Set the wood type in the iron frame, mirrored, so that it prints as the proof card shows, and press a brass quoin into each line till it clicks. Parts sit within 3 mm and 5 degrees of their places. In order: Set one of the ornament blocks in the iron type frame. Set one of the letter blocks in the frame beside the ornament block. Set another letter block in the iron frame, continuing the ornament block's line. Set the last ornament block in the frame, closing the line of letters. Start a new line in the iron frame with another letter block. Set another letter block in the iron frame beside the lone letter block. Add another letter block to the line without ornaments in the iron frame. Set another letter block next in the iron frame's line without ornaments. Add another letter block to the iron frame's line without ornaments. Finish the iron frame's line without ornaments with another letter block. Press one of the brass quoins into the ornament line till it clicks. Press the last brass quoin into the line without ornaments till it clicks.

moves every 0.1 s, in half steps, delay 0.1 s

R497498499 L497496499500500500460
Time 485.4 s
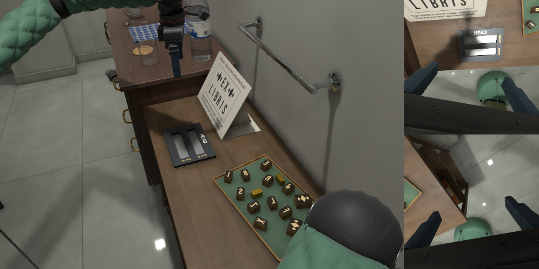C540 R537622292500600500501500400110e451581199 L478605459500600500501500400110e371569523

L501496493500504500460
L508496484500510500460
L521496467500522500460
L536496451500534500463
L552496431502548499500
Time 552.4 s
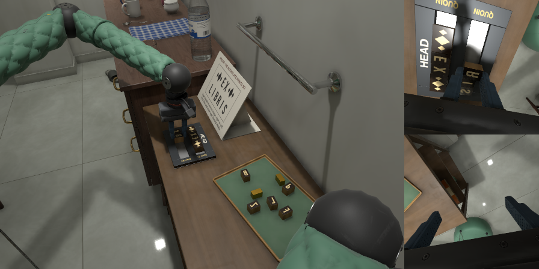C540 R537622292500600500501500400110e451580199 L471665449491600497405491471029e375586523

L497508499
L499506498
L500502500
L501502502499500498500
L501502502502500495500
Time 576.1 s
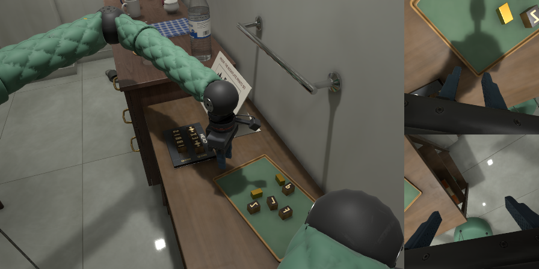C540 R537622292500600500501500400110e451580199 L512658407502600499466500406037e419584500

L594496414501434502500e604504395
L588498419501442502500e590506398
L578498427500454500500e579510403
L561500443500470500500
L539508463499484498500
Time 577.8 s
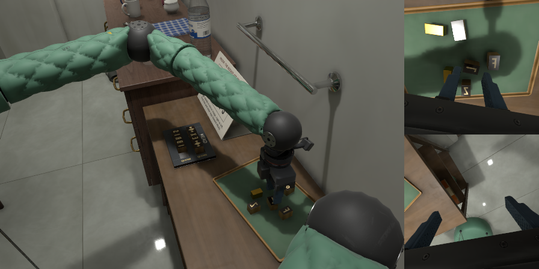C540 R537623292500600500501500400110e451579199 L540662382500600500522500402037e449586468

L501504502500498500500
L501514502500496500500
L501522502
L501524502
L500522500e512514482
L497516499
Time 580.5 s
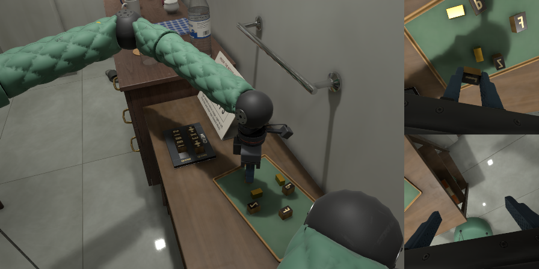C540 R537623292500600500501500400110e451579199 L523656396499600499479499402029e437582484

L394496585498576505500
L397498581495574504500e415510572
L395498582495576504500e411504567
L395498582495572504500e404504565
L399500580495566504500
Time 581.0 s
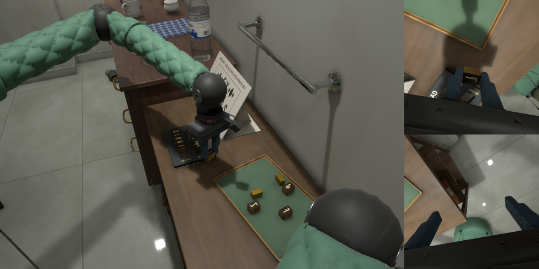C540 R537622292500600500501500400110e451579199 L495656418495600498421495439029e411583506

L412498571497552503500
L428506556497536503500
L452518535499520503500
L473528520
L488528507
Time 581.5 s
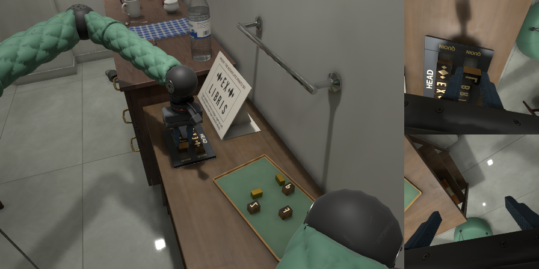C540 R537622292500600500501500400110e451580199 L477659433492600497405491470029e388586518

L496522502
L497510499500500500500
hold
hold
hold
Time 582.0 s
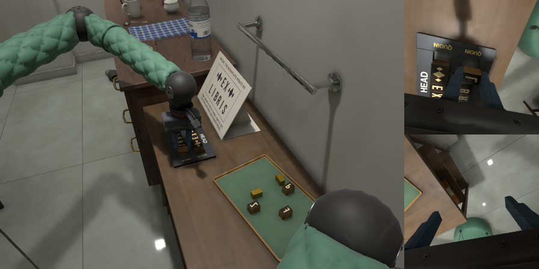C540 R537622292500600500501500400110e451580199 L476663434491600497405491470029e387588519

hold
hold
L499496498
L501496497
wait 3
L497502499
L496508502
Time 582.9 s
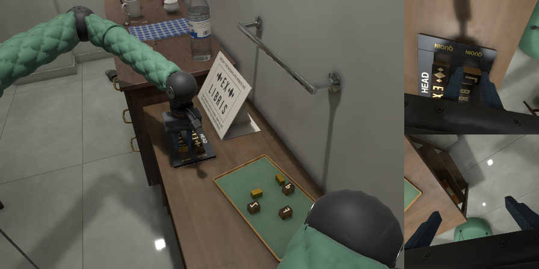C540 R537622292500600500501500400110e451580199 L476663434491600497405491470029e388588519

L496510502
L498512501e513502495
L498510501e514498497
L498506501
L500502500
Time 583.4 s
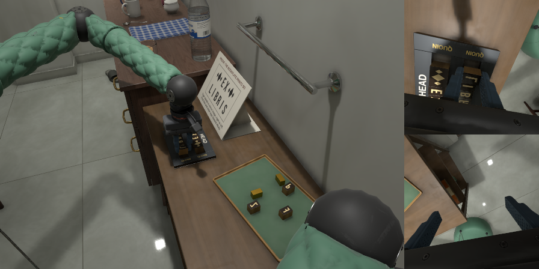C540 R537622292500600500501500400110e451579199 L476667435491600497405491470029e388588519

L503500501
L500502500502500495500
L498506501503500490500
L496508502504500488500
L494506502504500488500
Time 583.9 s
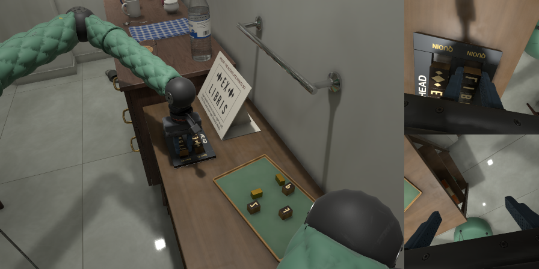C540 R537622292500600500501500400110e451580199 L476668435494600498405493470029e387589519

L496504502
L496500502
hold
hold
L499498498
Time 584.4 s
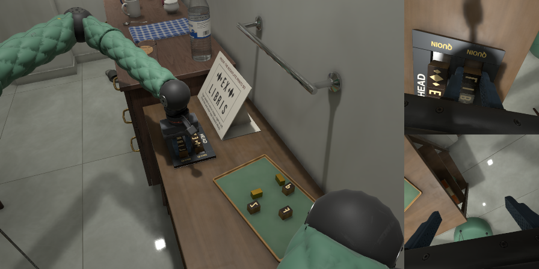C540 R537622292500600500501500400110e451580199 L475670436500600500405500470029e384589520

hold
L499498498500500500514
hold
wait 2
L497494499
L499482498
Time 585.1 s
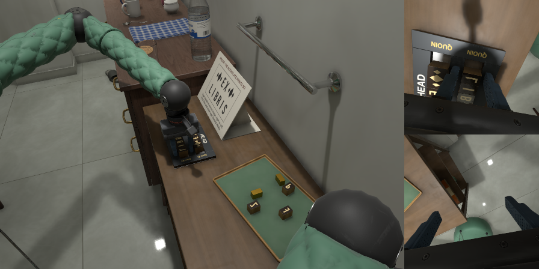C540 R537622292500600500501500400110e451580199 L476670436500600500405499470043e384589520

L502468495
L515450483
L531440470
L554450452502498499500
L570472439500496500500e596488454
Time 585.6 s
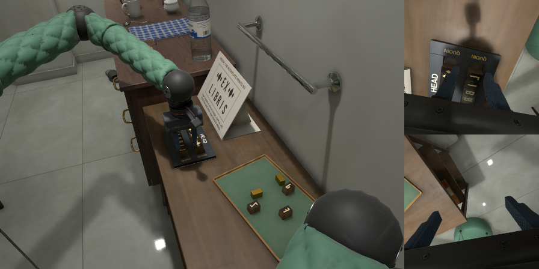C540 R537622292500600500501500400110e451580199 L481659431500600500405500470043e388587518

L584486426e613488438
L591494422500498500500e616494431
L596496417502496499500e619504421
L596494417501496497500e611500418
L593498416e605502414
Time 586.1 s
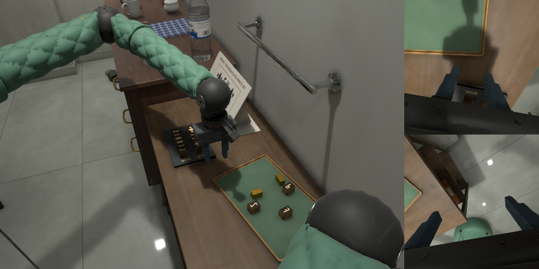C540 R537623292500600500501500400110e451580199 L505657411499600500406499467043e415584503

L590496420499498498500
L584496426
L570498439499498498500
L550506458
L530514473
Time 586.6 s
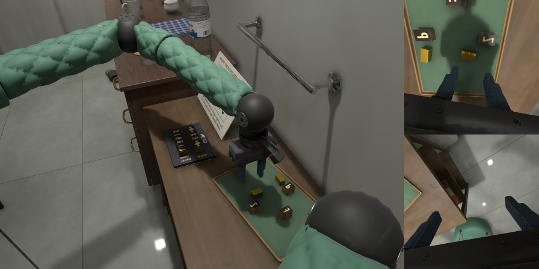C540 R537623292500600500501500400110e451579199 L526658394499600500406499465043e437585483

L513518488
L503516497e513512484
L498508501e513506484
L498500501
hold
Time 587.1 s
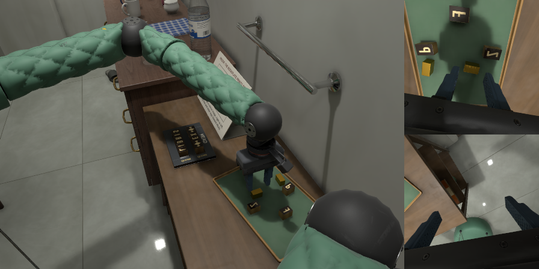C540 R537623292500600500501500400110e451579199 L530662390500600500406500465043e441586478

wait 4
L496498502
hold
hold
hold
L498504496500498500500
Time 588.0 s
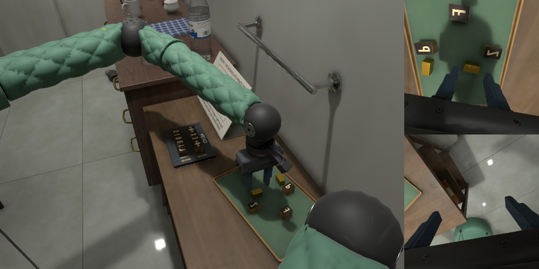C540 R537622292500600500501500400110e451579199 L530662390500600500406500465043e441586479

L500514496
L498522496
L499524498
L497522499
L497518499
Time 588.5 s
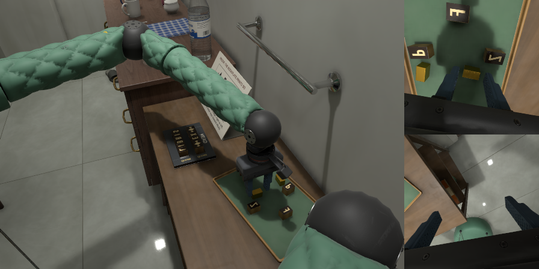C540 R537623292500600500501500400110e451579199 L530668390500600500407500464043e441589478

L497510499502500499500
L499504498502500499472
L499498498500500500500
hold
hold
